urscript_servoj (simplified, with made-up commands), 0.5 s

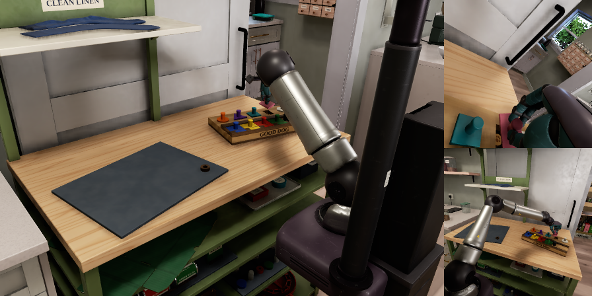R joints 0 50 -51 74 65 22 -39, 674 -364 98, 18 -25 -95, 80 -53 29, 8, tips 15 35 124, 24 58 125, 6 59 125, -10 43 56, -22 41 51. Torso joints 601. Base. Camera -322 758 625, 67 -59 -45, -66 -75 2
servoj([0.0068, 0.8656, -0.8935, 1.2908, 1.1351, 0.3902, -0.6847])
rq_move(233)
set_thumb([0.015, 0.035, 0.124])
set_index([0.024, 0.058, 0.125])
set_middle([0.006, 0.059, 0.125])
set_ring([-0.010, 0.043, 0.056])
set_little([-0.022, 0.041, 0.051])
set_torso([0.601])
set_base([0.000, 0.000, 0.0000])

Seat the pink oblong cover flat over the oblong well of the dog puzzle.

servoj([0.1334, 0.9269, -0.9286, 1.1176, 1.1226, 0.6733, -0.3627])
rq_move(255)
set_thumb([0.016, 0.045, 0.121])
set_index([0.023, 0.052, 0.123])
set_middle([0.006, 0.053, 0.122])
set_ring([-0.010, 0.044, 0.056])
set_little([-0.021, 0.041, 0.051])
